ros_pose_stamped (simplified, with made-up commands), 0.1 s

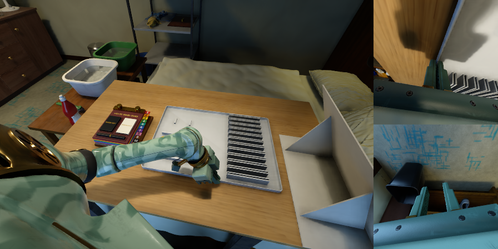R 23 -443 455, 10 -41 -91, 79 59 -18, 30. L 414 146 801, 24 -45 -86, 88 47 0, 3. Base. Head 39 46. Camera 134 50 1361, 54 44 -72, 63 -78 0
right_pose: {position: {x: 0.0230, y: -0.4425, z: 0.4555}, orientation: {x: 0.420, y: 0.881, z: -0.169, w: 0.137}}
right_gripper: {position: 0.0298}
left_pose: {position: {x: 0.4141, y: 0.1456, z: 0.8010}, orientation: {x: 0.495, y: 0.827, z: -0.138, w: 0.226}}
left_gripper: {position: 0.0028}
base: {forward: 0.0000, left: 0.0000, turn_left: 0.000}
head: {pan: 0.681, tilt: 0.802}

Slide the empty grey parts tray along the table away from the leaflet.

right_pose: {position: {x: 0.0230, y: -0.4425, z: 0.4557}, orientation: {x: 0.420, y: 0.881, z: -0.169, w: 0.137}}
left_pose: {position: {x: 0.4217, y: 0.1490, z: 0.8007}, orientation: {x: 0.494, y: 0.829, z: -0.135, w: 0.225}}
left_gripper: {position: 0.0000}
head: {pan: 0.679, tilt: 0.803}
